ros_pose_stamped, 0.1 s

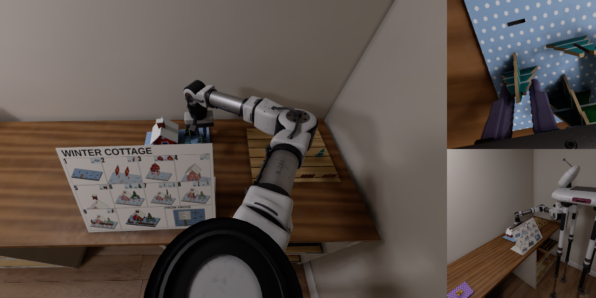R 794 96 44, 1 1 -100, -10 99 1, 18. Base. Head 0 53. Camera 244 0 665, 61 0 -80, 0 -100 0
pose: {position: {x: 0.7936, y: 0.0958, z: 0.0442}, orientation: {x: -0.051, y: 0.999, z: 0.003, w: 0.004}}
gripper: {position: 0.0182}
base: {forward: 0.0000, left: 0.0000, turn_left: 0.000}
head: {pan: -0.001, tilt: 0.920}

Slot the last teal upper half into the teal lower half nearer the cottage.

pose: {position: {x: 0.7936, y: 0.0968, z: 0.0462}, orientation: {x: -0.051, y: 0.999, z: 0.003, w: 0.004}}
base: {forward: 0.0000, left: 0.0001, turn_left: 0.000}
